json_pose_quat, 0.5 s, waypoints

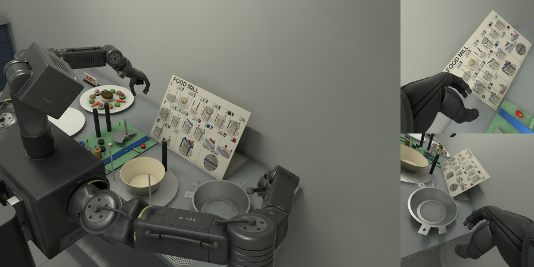R 534 -339 210, 0 1 -100, 76 64 1, 40, tips 12 13 104, 20 65 105, 5 65 105, -9 34 56, -18 33 50. L 643 345 252, 0 -2 -100, -94 34 -1, 32, tips 13 -17 105, 20 -62 105, 5 -62 105, -9 -34 55, -18 -33 50. Base. Camera -223 -688 1063, 62 50 -60, 66 -75 5
{"right": {"position": [0.534, -0.339, 0.210], "rotation": [0.001, 0.422, 0.907, 0.003], "gripper": 0.040, "thumb": [0.012, 0.013, 0.104], "index": [0.020, 0.065, 0.105], "middle": [0.005, 0.065, 0.105], "ring": [-0.009, 0.034, 0.056], "little": [-0.018, 0.033, 0.050]}, "left": {"position": [0.643, 0.345, 0.252], "rotation": [0.005, 0.575, -0.818, 0.007], "gripper": 0.032, "thumb": [0.013, -0.017, 0.105], "index": [0.020, -0.062, 0.105], "middle": [0.005, -0.062, 0.105], "ring": [-0.009, -0.034, 0.055], "little": [-0.018, -0.033, 0.050]}, "base": [0.000, 0.000, 0.000]}

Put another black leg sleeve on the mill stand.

{"right": {"index": [0.020, 0.066, 0.105], "middle": [0.005, 0.066, 0.105], "little": [-0.018, 0.033, 0.049]}, "left": {"position": [0.618, 0.483, 0.197], "rotation": [0.000, 0.575, -0.818, 0.003], "gripper": 0.033, "ring": [-0.009, -0.034, 0.054], "little": [-0.017, -0.033, 0.050]}}
